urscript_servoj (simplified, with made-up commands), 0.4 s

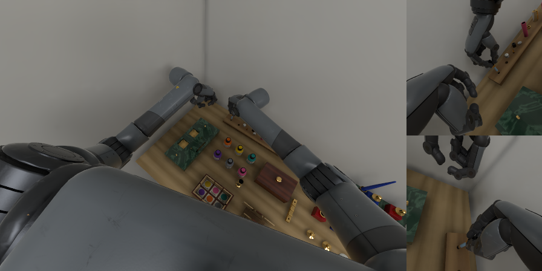R joints 43 12 -53 64 35 -46 11, 643 53 86, 1 -1 -100, 75 66 0, 3, tips 17 36 123, 24 53 124, 6 57 125, -14 43 57. L joints 18 27 -20 95 41 -65 -15, 603 186 131, 0 0 -100, -78 63 0, 2, tips 17 -33 108, 25 -60 109, 6 -44 75, -13 -40 67. Torso joints 791. Base. Head 20 60. Camera 113 23 729, 47 17 -87, 34 -94 0
right: servoj([0.7592, 0.2045, -0.9295, 1.1125, 0.6027, -0.8041, 0.1945])
right: rq_move(248)
right: set_thumb([0.017, 0.036, 0.123])
right: set_index([0.024, 0.053, 0.124])
right: set_middle([0.006, 0.057, 0.125])
right: set_ring([-0.014, 0.043, 0.057])
left: servoj([0.3124, 0.4794, -0.3420, 1.6498, 0.7227, -1.1384, -0.2633])
left: rq_move(248)
left: set_thumb([0.017, -0.033, 0.108])
left: set_index([0.025, -0.060, 0.109])
left: set_middle([0.006, -0.044, 0.075])
left: set_ring([-0.013, -0.040, 0.067])
set_torso([0.791])
set_base([0.000, 0.000, 0.0000])
set_head([0.3489, 1.0478])

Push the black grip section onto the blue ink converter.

right: servoj([0.7573, 0.2240, -0.9180, 1.1659, 0.5994, -0.8427, 0.2060])
right: rq_move(195)
right: set_thumb([0.017, 0.025, 0.123])
right: set_index([0.026, 0.070, 0.124])
right: set_middle([0.006, 0.071, 0.125])
right: set_ring([-0.014, 0.042, 0.062])
left: servoj([0.3116, 0.4790, -0.3424, 1.6508, 0.7217, -1.1381, -0.2628])
left: set_thumb([0.017, -0.033, 0.107])
left: set_middle([0.006, -0.044, 0.076])
left: set_ring([-0.013, -0.040, 0.066])
set_base([0.000, 0.000, 0.0001])
set_head([0.3469, 1.0461])
